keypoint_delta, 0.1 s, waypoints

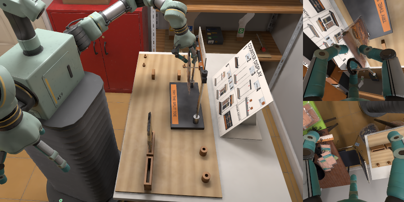R -292 511 292, 0 100 0, 75 0 66, 142, tips 0 -82 147, 71 41 147, -71 41 147. L 168 662 881, 34 94 -2, -94 34 3, 27, tips 0 22 146, 18 -11 146, -18 -10 146. Base. Camera 1730, -1 73 68, 100 2 0

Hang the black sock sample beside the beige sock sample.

R500500499500501500499500502 L494503502513499500519489500t500501500i502499501m498499501 B500500500
